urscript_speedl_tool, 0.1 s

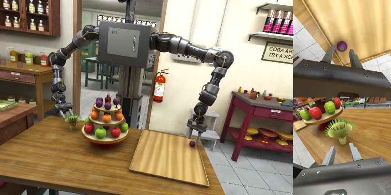R -471 524 1056, 65 37 -67, -72 0 -70, 45. L 369 518 944, 0 100 0, -70 0 72, 46. Base. Camera 578, 4 29 96, 99 -13 0

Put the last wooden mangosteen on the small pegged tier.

speedl(in_tool([0.000, 0.000, 0.000, 0.00, 0.00, 0.00]), a=5) # right
rq_move(152) # right
speedl(in_tool([-0.002, -0.001, 0.050, 0.00, 0.00, 0.00]), a=5) # left
rq_move(148) # left
set_base([0.000, 0.000, 0.00])
